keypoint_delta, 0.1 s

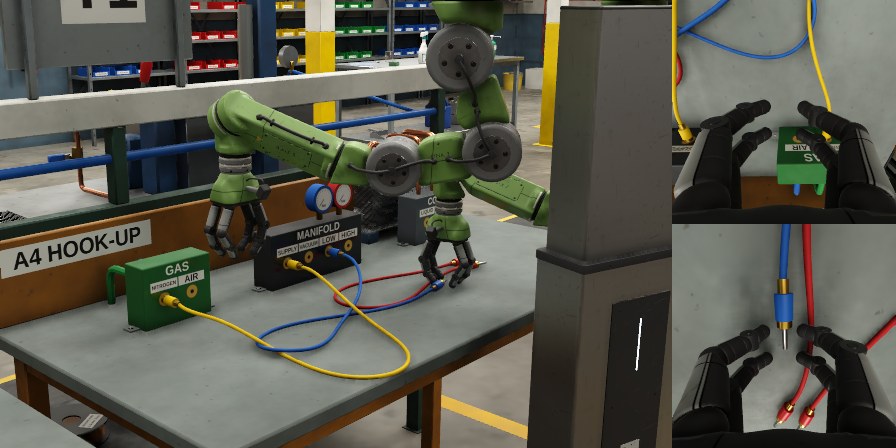R 243 594 1840, 0 100 0, -85 0 53, 29, tips 18 -23 146, 18 22 146, -18 22 146, -18 -22 146. L -186 453 1585, 0 100 0, -72 0 -70, 29, tips 18 22 146, 18 -23 147, -18 -23 147, -18 23 146. Base. Camera 609, 0 25 97, 100 0 0

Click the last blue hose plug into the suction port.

R488501481500499498500499498i500500500m500501500r500499500 L500500500497500497504500503i500500500m500500500r500499500 B500500500
